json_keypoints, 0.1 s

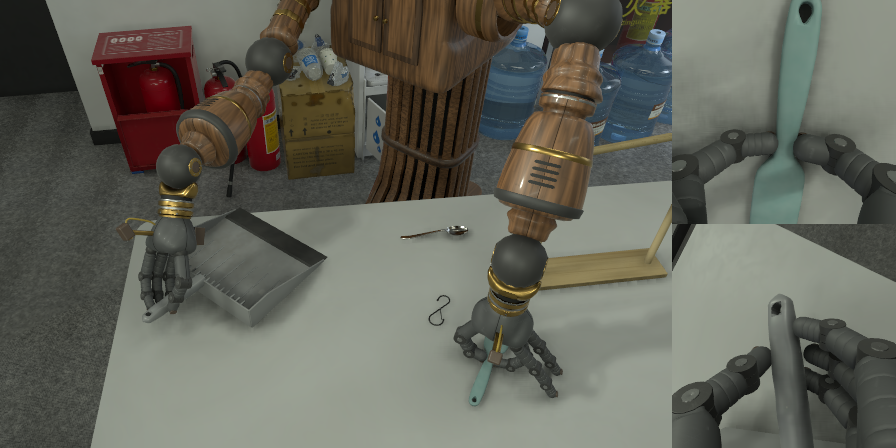R 848 58 806, 60 36 -72, 1 -89 -45, 23, tips 0 -18 145, 23 16 146, 0 23 146, -23 16 146. L 574 537 750, 7 3 -100, 25 -97 -1, 10, tips 0 16 129, 23 -102 129, 0 -12 130, -23 -103 129. Camera 1146 685 1584, -56 -46 -69, -63 78 -1
{"right": {"points": [776.0, 14.3, 891.4, 847.4, 77.2, 815.1, 847.8, 38.7, 795.9], "thumb": [0.0, -17.8, 144.7], "index": [23.0, 15.7, 146.1], "middle": [0.0, 22.9, 146.1], "ring": [-23.0, 15.9, 146.2]}, "left": {"points": [565.6, 533.5, 869.8, 577.3, 522.5, 749.9, 569.9, 551.4, 750.3], "thumb": [0.0, 15.8, 128.5], "index": [23.0, -102.3, 129.1], "middle": [0.0, -11.8, 130.5], "ring": [-23.0, -102.5, 129.2]}}

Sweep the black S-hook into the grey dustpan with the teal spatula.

{"right": {"points": [776.2, 15.1, 891.6, 847.4, 71.1, 811.8, 847.7, 46.5, 799.5], "thumb": [0.0, -12.5, 142.7], "index": [23.0, 11.0, 144.2], "middle": [0.0, 19.9, 144.8], "ring": [-23.0, 12.7, 145.3]}, "left": {"points": [565.4, 533.8, 867.6, 575.6, 527.6, 747.8, 570.7, 547.0, 748.1], "thumb": [0.0, 14.9, 127.5], "index": [23.0, -98.8, 132.1], "middle": [0.0, -7.9, 128.4], "ring": [-23.0, -97.5, 133.1]}}
